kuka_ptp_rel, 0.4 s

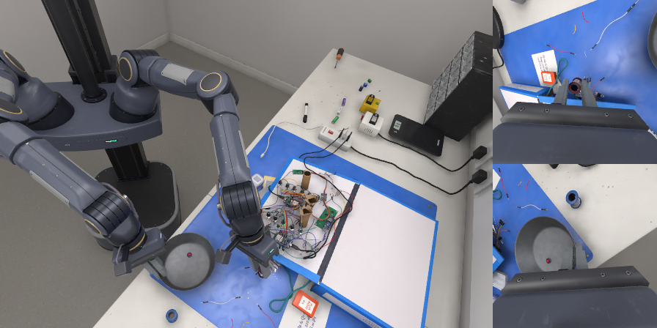R joints -24 85 23 36 136 -46 39, 662 207 33, 36 33 -87, 17 -94 -28, 4. L joints 33 65 49 44 101 -61 -51, 720 452 80, 40 23 -89, -74 -49 -46, 23. Torso joints 534. Camera 889 298 749, -58 23 -78, 23 97 11

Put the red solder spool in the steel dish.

R: GRIP(0.0)
L: PTP_REL {A1 6.17, A2 -2.96, A3 5.33, A4 11.62, A5 3.29, A6 4.90, A7 -11.30}
L: GRIP(0.0)
